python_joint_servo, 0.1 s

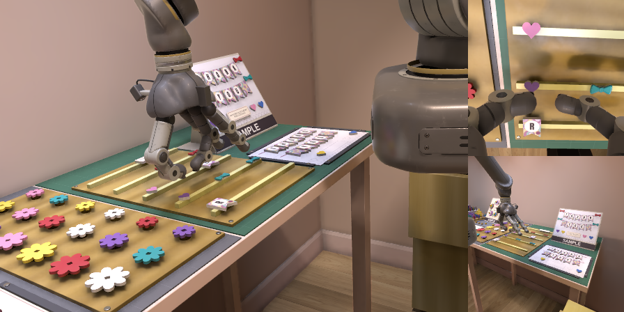R joints -38 33 -48 127 30 42 59, 475 -40 50, 0 -2 -100, -35 -94 2, 20, tips 0 -23 158, 30 125 157, 0 21 160, -30 125 157. Torso joints 715. Camera 151 700 321, 29 -91 -30, -96 -28 -9
arm.servo_j([-0.657, 0.579, -0.844, 2.223, 0.528, 0.740, 1.022])
arm.gripper.move(0.020)
arm.move_thumb(0.000, -0.023, 0.158)
arm.move_index(0.030, 0.125, 0.157)
arm.move_middle(0.000, 0.021, 0.160)
arm.move_ring(-0.030, 0.125, 0.157)
torso.move(0.715)

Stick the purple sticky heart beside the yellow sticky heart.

arm.servo_j([-0.645, 0.603, -0.797, 2.214, 0.581, 0.719, 1.014])
arm.move_thumb(0.000, -0.023, 0.157)
